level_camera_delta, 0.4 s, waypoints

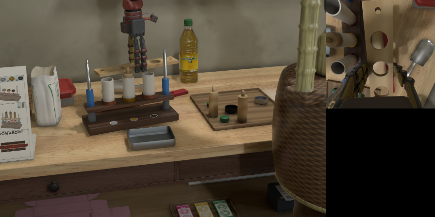R -116 564 1784, 1 100 -1, -44 2 90, 67. Camera 742, -1 39 92, 100 3 0

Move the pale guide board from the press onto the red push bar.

R510589543500493501491
